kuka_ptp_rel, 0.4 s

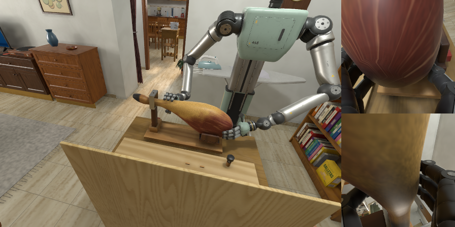R joints -25 38 -18 82 58 35 58, 455 -487 254, 93 -8 35, -35 1 94, 53, tips 0 -43 143, 23 26 146, 0 28 146, -23 26 145. L joints 38 25 -97 81 7 11 111, 442 -139 114, 24 -92 -31, -93 -13 -33, 85, tips 0 53 145, 23 -61 148, 0 -50 147, -23 -29 146. Torso joints 910. Base. Camera 1204 -298 746, -79 -18 -59, -25 97 4

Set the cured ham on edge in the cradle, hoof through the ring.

R: PTP_REL {A1 -0.48, A2 -0.26, A3 0.11, A4 -0.06, A5 0.31, A6 0.45, A7 0.13}
R: GRIP(87.6)
R: SET_thumb({thumb_x 0.0, thumb_y -16.4, thumb_z 1.3})
R: SET_index({index_x 0.0, index_y 21.6, index_z 1.4})
R: SET_middle({middle_x 0.0, middle_y 20.5, middle_z 0.1})
R: SET_ring({ring_x 0.0, ring_y 21.9, ring_z 1.4})
L: GRIP(70.7)
L: SET_thumb({thumb_x 0.0, thumb_y 2.1, thumb_z 0.0})
L: SET_ring({ring_x 0.0, ring_y -1.2, ring_z 1.5})
